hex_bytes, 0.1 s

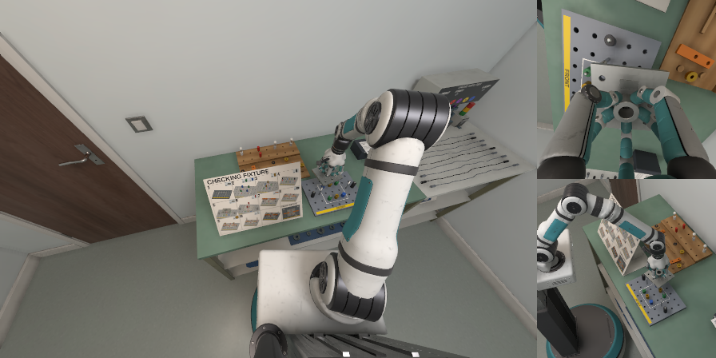R 306 717 570, -1 100 1, 40 -1 92, 31, tips 0 -23 145, 22 -7 145, 14 19 145, -14 19 145, -23 -8 146. Base. Camera 861, 0 81 59, 100 0 0

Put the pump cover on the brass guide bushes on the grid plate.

7217C682B7F27FB887E57800800800800800800800800800800800800800800800800800800
